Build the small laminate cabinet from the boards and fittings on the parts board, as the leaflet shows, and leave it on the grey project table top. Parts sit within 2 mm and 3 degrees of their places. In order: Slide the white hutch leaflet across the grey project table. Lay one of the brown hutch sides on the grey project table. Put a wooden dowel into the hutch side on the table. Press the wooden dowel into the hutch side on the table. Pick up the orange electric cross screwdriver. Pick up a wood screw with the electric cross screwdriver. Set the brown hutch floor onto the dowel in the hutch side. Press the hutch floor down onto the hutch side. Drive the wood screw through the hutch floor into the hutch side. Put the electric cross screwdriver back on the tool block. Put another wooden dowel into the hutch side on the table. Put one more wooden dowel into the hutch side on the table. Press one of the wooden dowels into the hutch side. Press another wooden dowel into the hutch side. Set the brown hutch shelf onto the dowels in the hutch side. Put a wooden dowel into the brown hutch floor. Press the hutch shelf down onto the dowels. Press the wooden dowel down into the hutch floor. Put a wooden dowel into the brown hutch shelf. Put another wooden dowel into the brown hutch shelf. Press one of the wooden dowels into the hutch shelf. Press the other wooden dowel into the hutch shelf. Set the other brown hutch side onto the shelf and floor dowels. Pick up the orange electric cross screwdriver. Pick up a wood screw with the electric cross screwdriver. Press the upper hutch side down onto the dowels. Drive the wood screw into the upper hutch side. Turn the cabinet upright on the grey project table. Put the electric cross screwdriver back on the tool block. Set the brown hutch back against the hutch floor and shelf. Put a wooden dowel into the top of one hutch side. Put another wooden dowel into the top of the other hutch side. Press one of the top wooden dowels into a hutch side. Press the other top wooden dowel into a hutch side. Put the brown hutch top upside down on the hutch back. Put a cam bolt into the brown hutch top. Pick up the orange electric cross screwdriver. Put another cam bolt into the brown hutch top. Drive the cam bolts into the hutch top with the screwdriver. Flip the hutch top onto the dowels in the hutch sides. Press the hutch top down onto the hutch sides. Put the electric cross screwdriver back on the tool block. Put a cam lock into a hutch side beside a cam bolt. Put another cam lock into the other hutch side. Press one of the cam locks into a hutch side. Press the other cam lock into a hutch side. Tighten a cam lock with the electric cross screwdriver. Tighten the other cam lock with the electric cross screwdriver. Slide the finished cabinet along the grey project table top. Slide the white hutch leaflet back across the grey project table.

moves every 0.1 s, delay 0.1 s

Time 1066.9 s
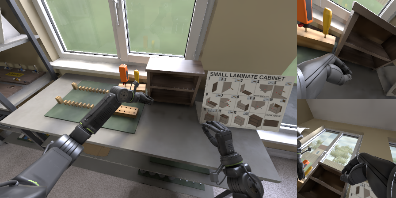C542 R557602323463528589504405532002t513531605i518546606m503545605r489546602l477547591e570627206 L506619378587548489510461409000t512464603i519457605m504459605r490458602l477426592e430604299 E512542

Lt500499499
Lt499504501i500496502m499498501
Lt499518503i502480503m499489503r501507493l501507501
Lt498531503i503467502m500471504r503514476l503526497
Lt500540499i501464498m502458500r503510462l506540479
Lt501531497i499477497r501500467l505532462
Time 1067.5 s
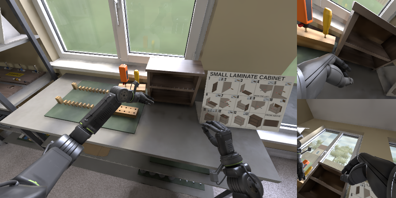C542 R557602323463528589504405532002t513531605i518546606m503545605r489546602l477547591e570627206 L506619378587548489510461409025t511480606i521438609m503446608r491467592l478437593e430604299 E512542

Li499485496r499494480l502513464
Lm501491498r499496492l500501482
Li500496499l500499494
Lt501500500m500497499l500499498 B500499500
